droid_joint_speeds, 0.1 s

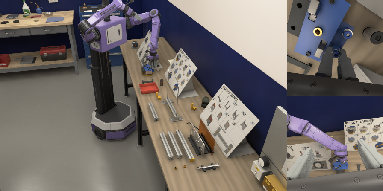R joints 130 39 101 116 86 69 18, 389 48 560, 47 67 -57, 82 -57 0, 94. L joints 114 29 42 106 87 60 -154, 465 148 84, 0 0 -100, 37 93 0, 17. Torso joints 815. Base. Camera 1741 -1558 1138, -53 65 -54, 78 63 -2

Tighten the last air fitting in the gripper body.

[-0.01, 0.01, 0.00, 0.00, 0.00, 0.00, -0.01, 0.00, -0.01, 0.07, 0.01, 0.02, -0.06, 0.04, 2.14, 0.66, 0.000, 0.000, 0.000, 0.00]
